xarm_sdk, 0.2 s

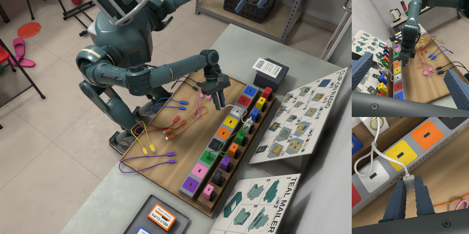R 558 -66 82, 50 -30 -81, -47 -88 4, 15. L 477 287 305, -7 -98 -19, -77 18 -61, 110. Base. Camera 774 -768 1081, -29 47 -84, 85 53 0
right.set_servo_cartesian([558.3, -65.9, 82.1, 177.4, -35.8, -26.3])
right.set_gripper_position(113)
left.set_servo_cartesian([476.8, 287.1, 304.8, -107.6, -50.2, -170.7])
left.set_gripper_position(850)
base.move(0.0, 0.0, 0.0)

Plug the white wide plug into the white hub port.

right.set_servo_cartesian([566.9, -48.1, 85.4, 177.8, -47.9, -16.0])
right.set_gripper_position(0)
left.set_servo_cartesian([476.9, 287.0, 304.8, -107.5, -50.2, -170.7])
base.move(0.0, -0.1, 0.0)
